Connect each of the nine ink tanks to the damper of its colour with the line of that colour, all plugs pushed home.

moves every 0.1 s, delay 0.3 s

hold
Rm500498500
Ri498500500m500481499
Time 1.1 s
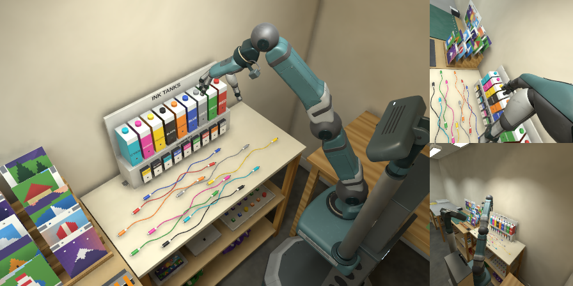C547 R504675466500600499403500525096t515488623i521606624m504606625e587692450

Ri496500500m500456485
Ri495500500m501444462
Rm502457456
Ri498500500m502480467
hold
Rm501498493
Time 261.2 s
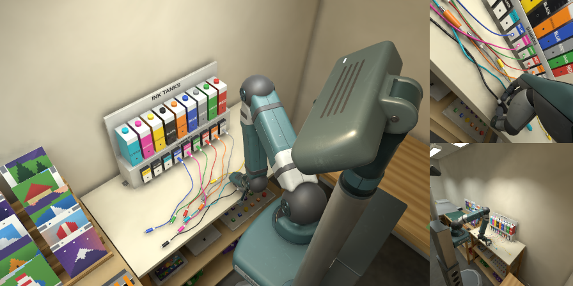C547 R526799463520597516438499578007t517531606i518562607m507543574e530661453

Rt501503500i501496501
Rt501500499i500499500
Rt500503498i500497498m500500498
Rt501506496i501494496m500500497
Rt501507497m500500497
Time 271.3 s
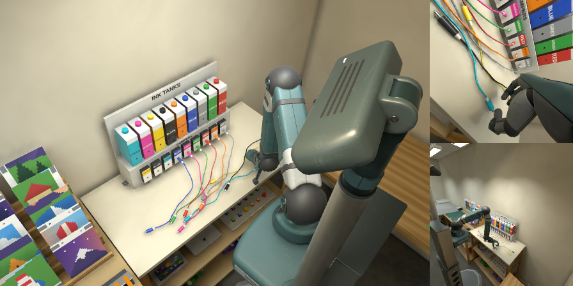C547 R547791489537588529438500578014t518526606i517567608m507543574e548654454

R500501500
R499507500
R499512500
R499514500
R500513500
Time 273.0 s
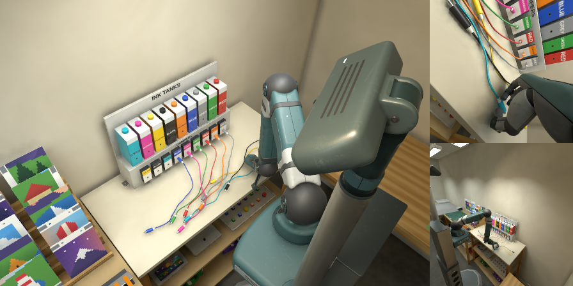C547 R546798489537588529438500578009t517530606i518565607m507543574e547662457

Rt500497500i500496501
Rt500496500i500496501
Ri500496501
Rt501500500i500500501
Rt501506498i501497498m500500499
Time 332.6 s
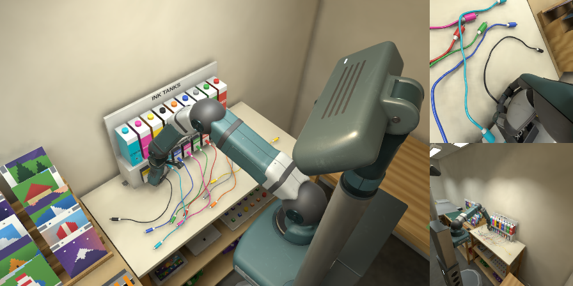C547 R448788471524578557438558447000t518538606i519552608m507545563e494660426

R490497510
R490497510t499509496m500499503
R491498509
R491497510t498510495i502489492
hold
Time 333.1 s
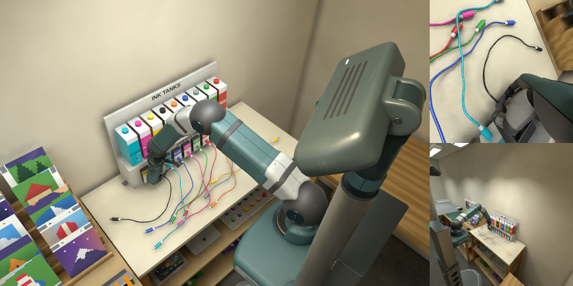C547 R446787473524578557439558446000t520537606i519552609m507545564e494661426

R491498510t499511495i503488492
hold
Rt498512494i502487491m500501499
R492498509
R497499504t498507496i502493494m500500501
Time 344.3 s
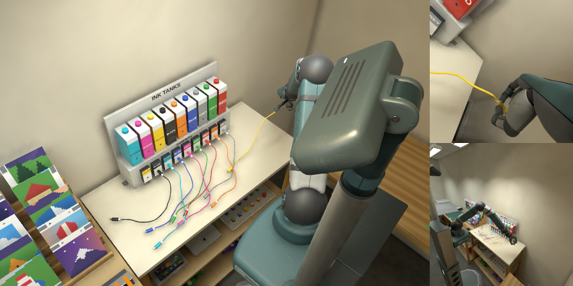C547 R578747537532594513472497596002t518533607i519555608m506545563e565635441

R470473474498501505500t501518489i505480484
R470473474498500505500t501521487i505478482
R470474473498500505500t502523486i505476480
R469475472498500505500t503524484i506475477
R468476472498498504500
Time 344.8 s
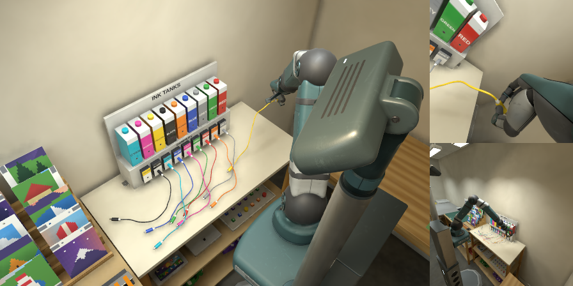C547 R564730523523597510476496597002t518534606i519555608m506545563e559621425

R468478471499497503500
R472480468499496502500
R476482465499496501500
R481485466499496501500
R485488470499497501500
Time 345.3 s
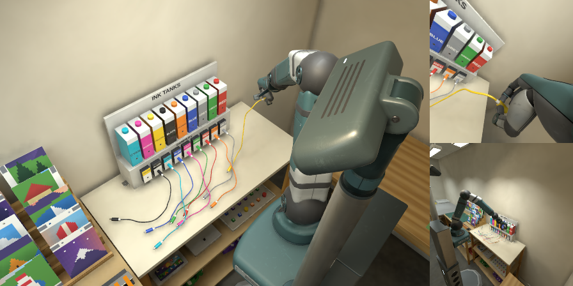C547 R547717508515598509474496596000t517535606i519555608m506545563e555612406

R489491475499497500500
R491492479499497500500
R486487484499496500500t503520488i505477480m500500499
R480480489500495501500t502516491i504480484m500501498
R478481491500495501500t502512494i504482487
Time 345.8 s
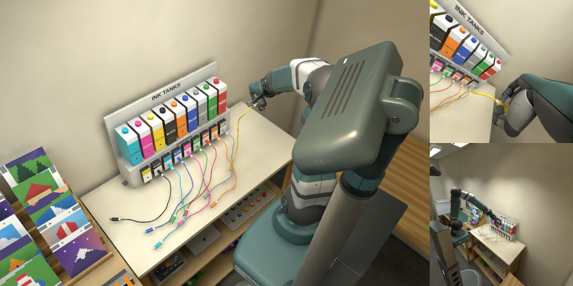C547 R538709491513599509467496594000t517535606i519555608m506545563e555608388

R477486491499495500500t501509496i503485489
R475490490499494500500
R471492489500493501500
R464495485500491501500t501510495m500499501
R458497482500489501500t501512494i504484488
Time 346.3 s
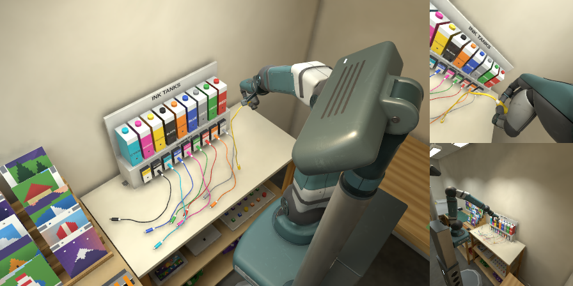C547 R529701484512599509459496591002t517534606i519555609m506546561e556607379

R455499480500488501500
R453500480499488501500t501514492i504482485m500500501
R452500479499488501500t502517491i505480483
R452500479499487501500t503520489i506478481
R452500478500488501500t503522487i506476479
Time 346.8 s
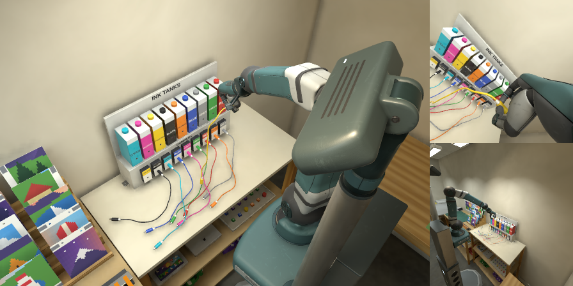C547 R510698476509599512443496582001t517534607i519555608m506545562e557607377

R451501478500488501500t503524485i506475476
R451501477499488501500i507475476
R451500477499489501500
R451500476499489501500
R451500476499489501500
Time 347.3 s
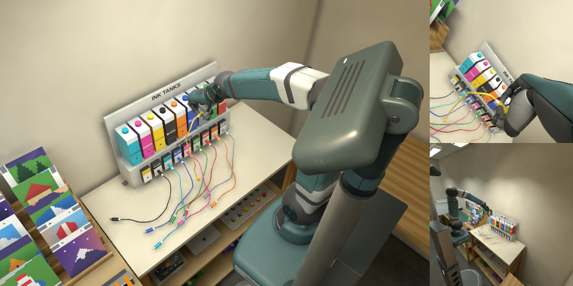C547 R485698466506599513426496567001t517534606i519555608m506545563e555608381

R452500476500489501500
R452500475500490501500
R452500474499491501500
R452500474499491501500
R452501474500491501500
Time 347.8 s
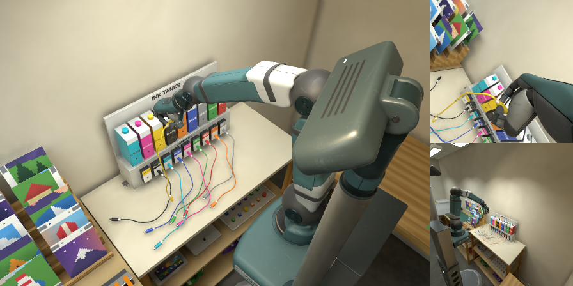C547 R460698454503599513414496550001t517534606i519555608m506545563e547608386

R454501475500492501500
R460504477499493501500
R467508481500495501500
R473512484500496501500
R476515485500496501500t503522487i506476477
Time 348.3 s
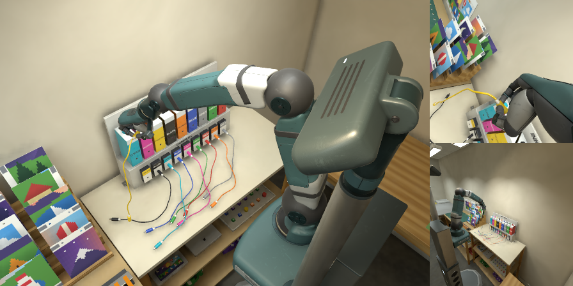C547 R434698442500599512406496535001t517534606i519555608m506545563e534611390

R477516486500496501500t502519490i505478481m500501499
R479515487500497500500t502515493i505481484m500501498
R487509492t501510495i503484487
Rt501509496i503485488
R500499499500500501500m500499501
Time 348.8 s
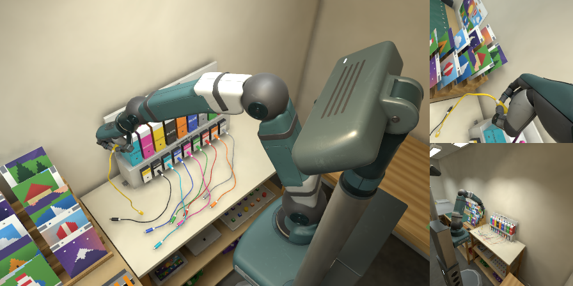C547 R419705434499599511404496527001t517534606i519555608m506545562e523616392

hold
hold
hold
hold
hold
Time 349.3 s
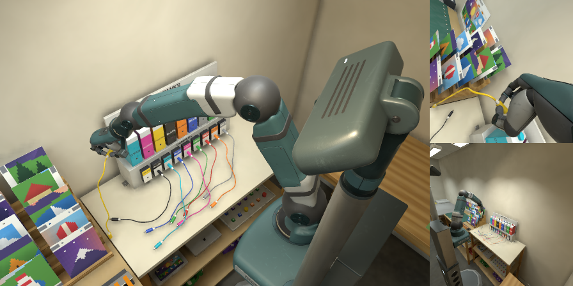C547 R416707432498599511403495525002t517534607i519555608m506545562e520617393

hold
hold
hold
hold
hold
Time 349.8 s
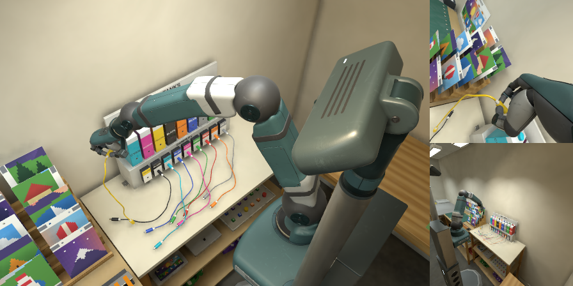C547 R416707432498599511403495525002t517534607i519555608m506545562e520617393

hold
R498503501
R496506502
R495506502
R495506501
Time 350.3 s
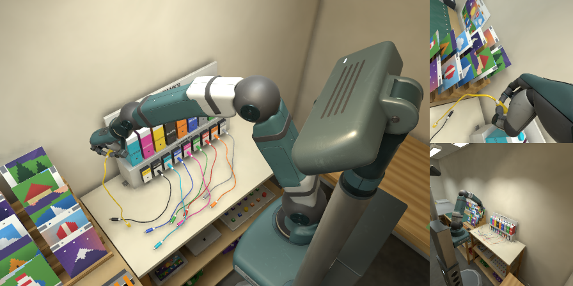C547 R416707432498599511403495525002t517534607i519555608m506545562e520617393

R496506501
R496506501
R496506501
R496507501
R495506502
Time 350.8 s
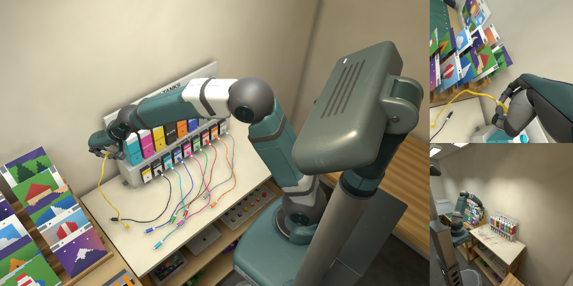C547 R414710432498599511403495525002t517534607i519555608m506545562e517619394

R496506503
R503506508501500499500
R510507514502499497500
R516510521503499496500
R520514526504498494500
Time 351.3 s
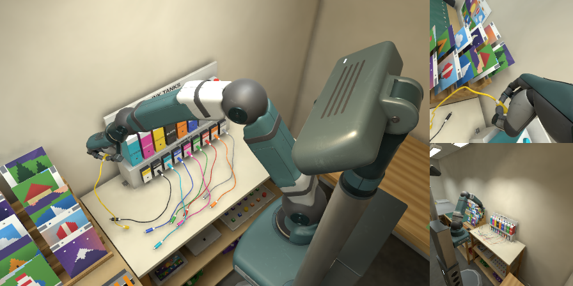C547 R411714433498599511403495525002t517534607i519555608m506545562e514621395

R523518527505496492500
R525522527505494491500
R524524524505492490500t502511495i504484486m500500501
R523525520505491490500t501510496i503485487
R522526517505490490500
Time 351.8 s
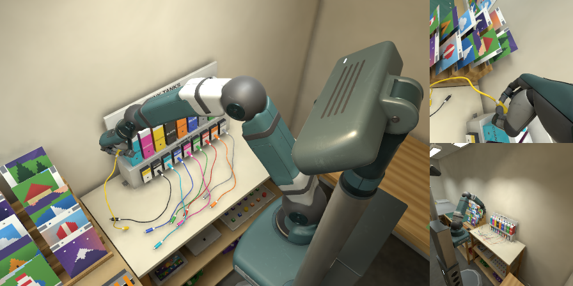C547 R420720445507598517402503521002t517534607i519555608m506545562e514622399

R521527514504490490500
R520527512503489490500t501510496
R518528509503488490500
R516527508503488491500
R515527507502488491500
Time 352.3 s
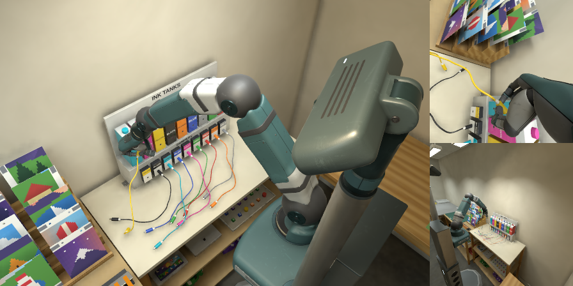C547 R432733454520594527402518507002t518533607i519555608m506545563e511626406

R512528504502487491500
R509527502502487492500
R507526500501487493500
R506526499501487493500
R506528498501487493500
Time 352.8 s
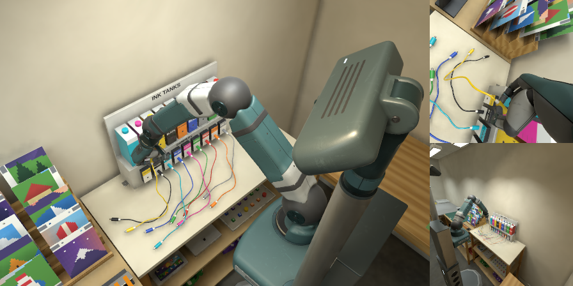C547 R442750459529588538409537484002t518533607i519554608m506545563e506632411

R506528498500487493500
R504528498500486493500
R503529498500486494500
R501531498500488495500
R499533497500488495500
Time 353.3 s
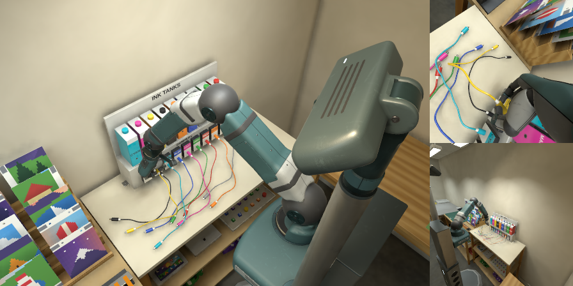C547 R446764459530583547421550463002t518533607i519554608m506545563e500641415

R496531496500489496500t500512494i504484487
R493527497500491497500t500515492i504482485
R488518503500494498500
R484511510
R484505512t500512495i503484487m500500499
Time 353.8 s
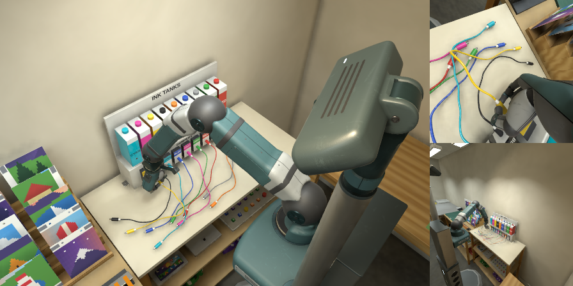C547 R445781458526580554438557446002t518533607i519554608m506545563e493653419

R488502510500500500500t501515493i504482485
R493500505
R498500502500500500500t500512495i503484487
R500500500t500511495i503485488
hold
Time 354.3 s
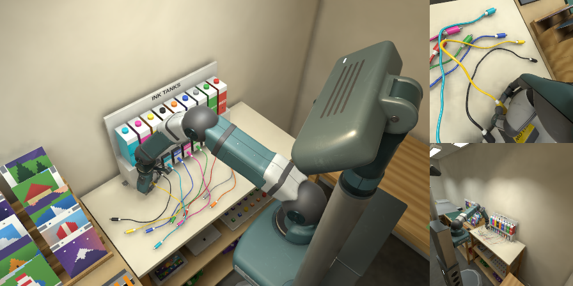C547 R438787462525580555442558442002t518533607i519554608m506545562e489663421

Rm500500501
hold
hold
hold
R497502503498504498500
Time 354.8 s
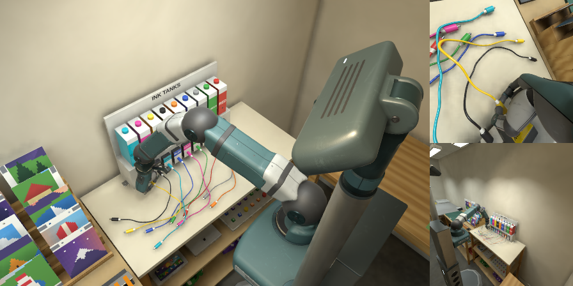C547 R437787463525580555442558442002t518533607i519555608m506545562e489663421

R495504506497507497500
R494503506498505498500
R495501505
R497499504
R498499503
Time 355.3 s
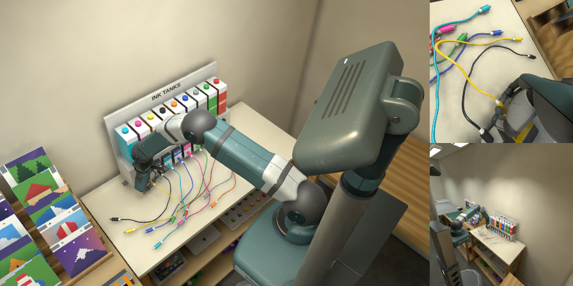C547 R437788464530580551441558444002t518533607i519555608m506545563e488667422

R497498503t501514493i504483486
Rt500517492i504481484
R498497502t501519490i505479482
R499497502t501522488i506478480
R499497501t501524485i506476477
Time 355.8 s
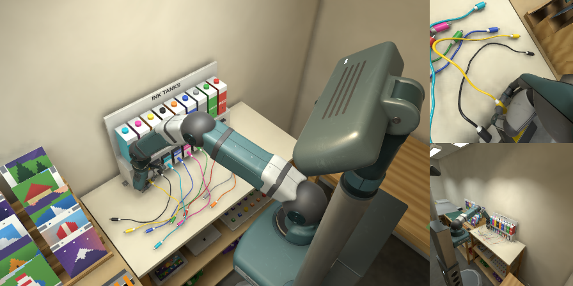C547 R435788465531580550440558445002t519533607i519554608m506545563e488669422

R499497502t502525485i507475476
R499498502500499500500
R498500503501498501500t502524486
R497500503501498501500
R496500503501497501500
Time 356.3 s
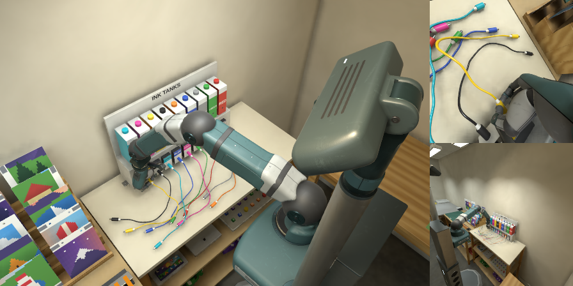C547 R435787465532580550440558445001t518534606i519555608m506545563e488668422

R497499503502496502500
R497498504502496502500
R497498505502496502500
R496498505502496502500
hold
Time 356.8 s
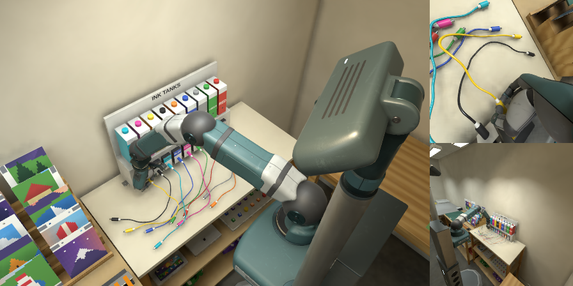C547 R435788466528580553442558443001t519534606i519555608m506545563e488668422

R495497504501499501500
hold
hold
hold
R496498503
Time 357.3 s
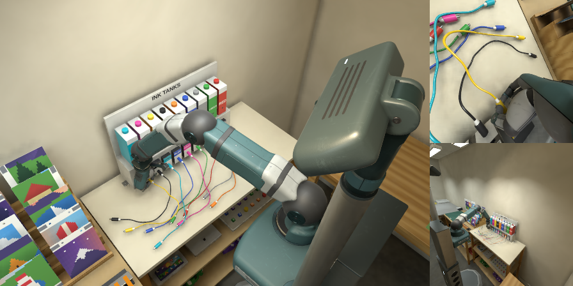C547 R435788467524579556445559441001t519534606i519555608m506545563e488667422

hold
hold
hold
hold
hold
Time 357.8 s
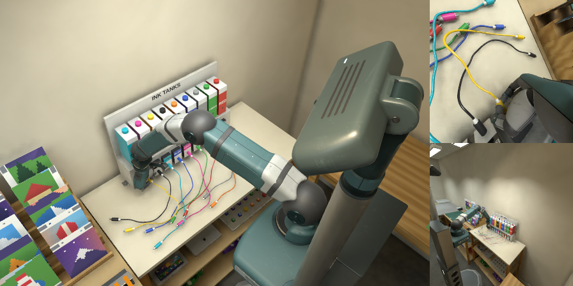C547 R434788467523579556445559441001t519534606i519555608m506545563e488667422

hold
R500500500500500500500t500520489i506477479
R502501498t500509496i503489492
Rt500499500i500501500
R502501498t501497500i500503500
